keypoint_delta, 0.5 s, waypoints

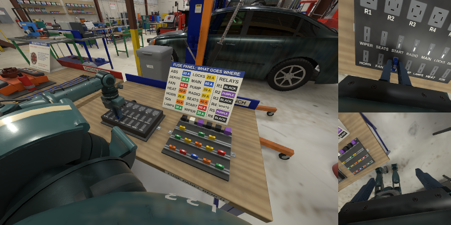R 395 47 44, 0 100 0, 73 0 -68, 110. L -276 418 474, -1 100 0, 91 1 -42, 18. Base. Head 43 40. Camera 488, 0 64 77, 100 0 0

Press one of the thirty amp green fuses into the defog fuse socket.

R500500500 L503477499500499498502499502 B500500500 E499500
